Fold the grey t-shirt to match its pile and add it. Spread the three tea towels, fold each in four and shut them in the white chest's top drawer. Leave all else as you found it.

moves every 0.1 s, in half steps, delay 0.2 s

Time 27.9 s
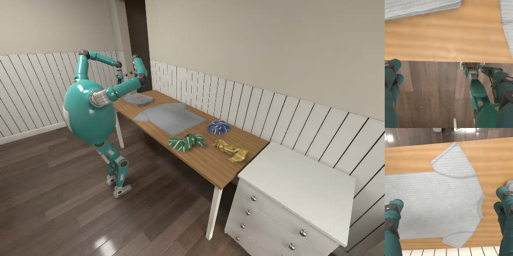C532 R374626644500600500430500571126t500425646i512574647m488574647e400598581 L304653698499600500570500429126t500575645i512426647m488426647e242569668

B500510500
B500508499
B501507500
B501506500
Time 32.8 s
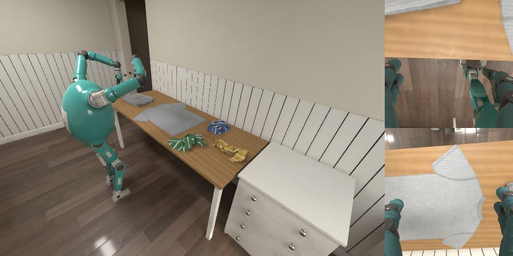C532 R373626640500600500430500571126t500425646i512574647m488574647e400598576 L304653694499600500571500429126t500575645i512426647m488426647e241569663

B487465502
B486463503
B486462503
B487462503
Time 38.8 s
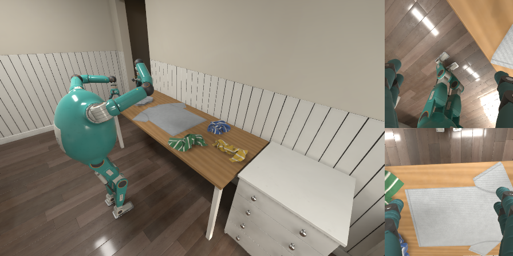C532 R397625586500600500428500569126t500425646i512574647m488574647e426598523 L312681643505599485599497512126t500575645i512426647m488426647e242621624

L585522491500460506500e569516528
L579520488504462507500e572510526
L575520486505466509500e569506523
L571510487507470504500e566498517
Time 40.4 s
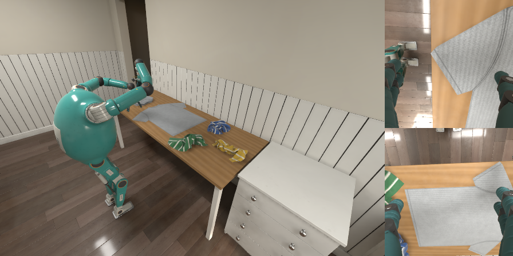C532 R397626586500600500428500569126t500425646i512574647m488574647e426598523 L355690636500600500570500572126t500575645i512426647m488426647e280622635

R516508496500504500500t500502500i500499500m500499500e512496486 Lt500498500i500501500m500501500
R534520489500508500500t500506502i500496501m500496501e520492472 L500500500500502500500t500494502i500505502m500505502
R550530486500512500500t500503500i500497500m500497500e528490460 L501500499t500497500i500503500m500503500
R558536483500514500500t500508500i500492500m500492500e528484451 L501498499500504500500t500492500i500508500m500508500
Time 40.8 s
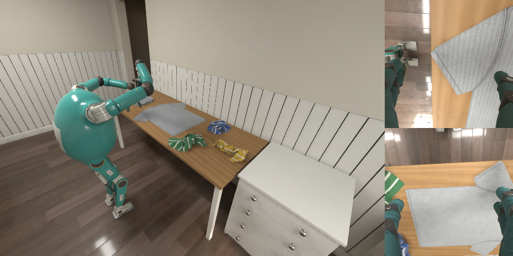C532 R400627586500600500429500571126t500426646i512573647m488573647e427597522 L355691636500600500570500572126t500574646i512427647m488427647e280622635

R565546482500516500500t500506501i500498501m500498501e528488451 L501504499500504500500t500494501i500502501m500502501
R568548482500518500500t500513503i500491503m500491503e528500454 L501504499500504500500t500487503i500509502m500509502
R568552482500518500500t500502499i500495499m500495499 L501504499500504500500t500498499i500505499m500505499
R565556482500518500500t500505498i500492498m500492498 L501506499500504500500t500494498i500508498m500508498
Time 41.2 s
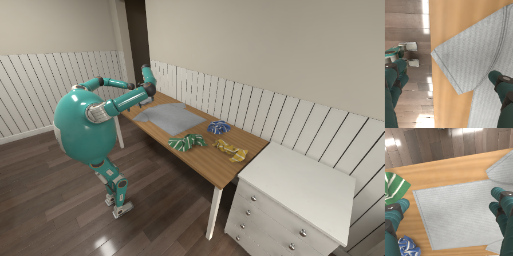C532 R413636582500600500437500578116t500435647i512567648m488567648e433595513 L355691636500600500572500570116t500566647i512432648m488432648e281622635

R563554482500518500500t500504498i500495498m500495498 L503504500t500496498i500506498m500506498
R560556482500518500500t500506499i500491499m500491499 L503506497500504500500t500494499i500509499m500509499
R560558484500518500500t500506500i500489500m500489500 L501508499500504500500t500494500i500511500m500511500
R557560484500518500500t500507500i500489500m500489500 L501508499500504500500t500493500i500512500m500512500
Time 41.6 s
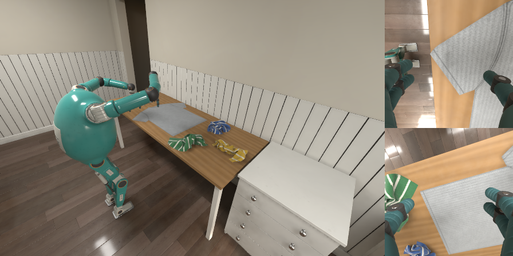C532 R428649578500600500450500587097t500443646i512556647m488556647e440602504 L355692636500600500574500568096t500557646i512444647m488444647e281623635

R554560484501518499500t500507500i500490500m500490500 L501508499500504500500t500493500i500510500m500510500
R551562484501518499500t500507500i500493500m500493500 L501510499500504500500t500493500i500507500m500507500
R550562486500518500500t500507500e510524482 L501512499t500493500i500505500m500505500
R547562488500518500500t500507500i500492500m500492500 L501512499500504500500t500493500i500508500m500508500
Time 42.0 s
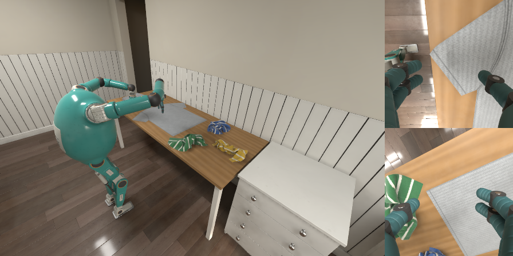C532 R440663574500600500463500593076t500451646i512544647m488544647e443609499 L356694635500600500576500565075t500549646i512456647m488456647e282624635

R544564488500518500500t500508500i500489500m500489500 L501512499t500492500i500510500m500510500
R543566487500518500500t500508500i500488500m500488500 L501512499500504500500t500492500
R541566488500518497500t500511500i500489500m500489500 L503514497500504500500t500489500i500510500m500510500
R540568490500518497500t500512500i500495500m500495500 L503514497500504500500t500488500i500505500m500505500
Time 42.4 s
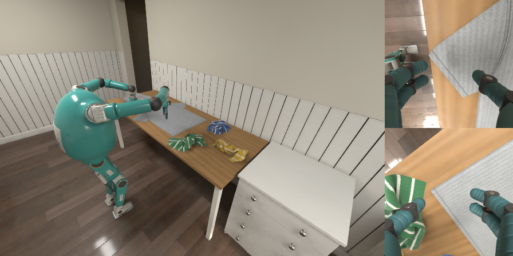C532 R449675572499600500474500597060t500459646i512536647m488536647e444613497 L356696635500600500577500564060t500541646i512464647m488464647e282625635

R536568491500516500500t500511500i500494500m500494500 L501518499500504500500t500489500i500505500m500505500
R534570489500516500500t500508498i500492499m500492499 L501522499501506499500t500494500i500505500m500505500
R531572489501514499500t500503500i500497500m500497500e500530500 L501530499501506499500t500494498i500505499m500505499
R528574492501512499500t500501500 L501536499500506500500t500489496i500510498m500510498
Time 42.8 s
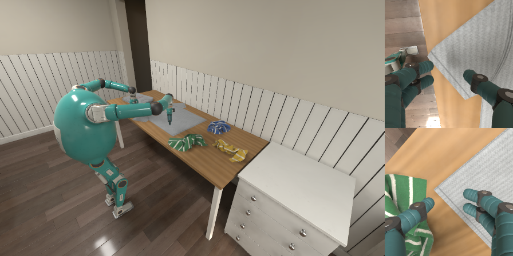C532 R458692570500600500488500599036t500473646i512526647m488526647e445623496 L357701635500600500580500560038t500527646i512472647m488472647e283627635

R524568493500510500500 L501538499500506500500t500499500i500501500m500501500
R519562493500508500500i500501500m500501500 L501536499500506500500t500503501
R514548495500506500500 L501530499
R511534497500504500500 L500520500500502500500
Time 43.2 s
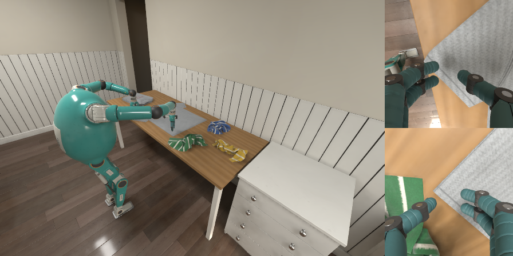C532 R464707568500600500496500600034t500474646i512525647m488525647e444631497 L357709634500600500582500557030t500524645i512477646m488477646e284631634

R504520499 L500512500
R501506499501502499500
R500500500
hold
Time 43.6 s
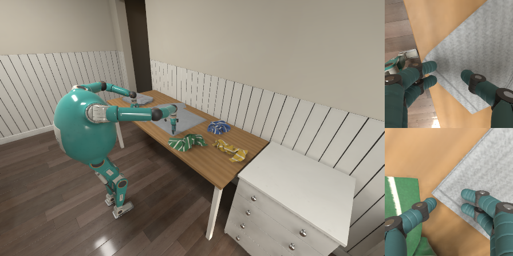C532 R465712568500600500498500600034t500474646i512525647m488525647e444633498 L357711634500600500583500556033t500526645i512475646m488475646e285633634

R500502500
R500508500 L500508500
R499516499 L500516500
R499522499 L500522500
R500520500 L501520501
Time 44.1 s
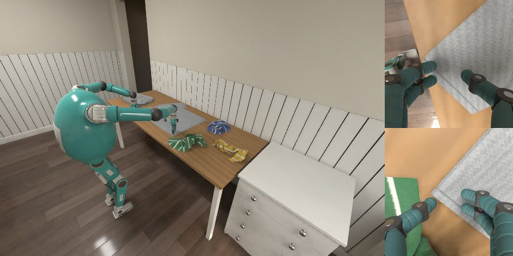C532 R465713568500600500499500600034t500474646i512525647m488525647e444634498 L357713634500600500583500556033t500526645i512475646m488475646e285633634

L501512501
R500504500
hold
hold
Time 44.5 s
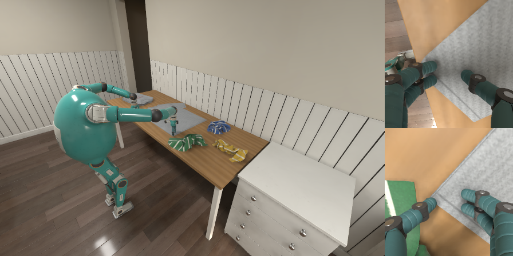C532 R465716567500600500499500600034t500474646i512525647m488525647e443636498 L357716634500600500583500556033t500526645i512475646m488475646e285635634

hold
R500502500 L500502500
R500506500 L500504500
R500508500 L500506500
R500506500 L500508500
R500508500 L500508500
